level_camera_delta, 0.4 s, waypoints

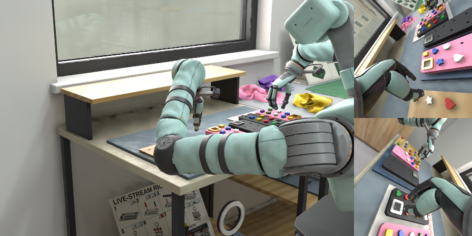R 340 394 1494, -2 100 -1, -95 -2 -32, 15, tips 12 25 104, 18 53 105, 3 53 106. L 62 411 1334, 1 100 1, -17 1 -98, 15, tips 12 -19 105, 12 -59 105, 6 -36 60. Base. Camera 479, 0 28 96, 100 0 0

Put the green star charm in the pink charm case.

R501500500500500500501t500500500i500499500m500500500 L458530511501506501499t500500500i500501500m499499502 B500500500
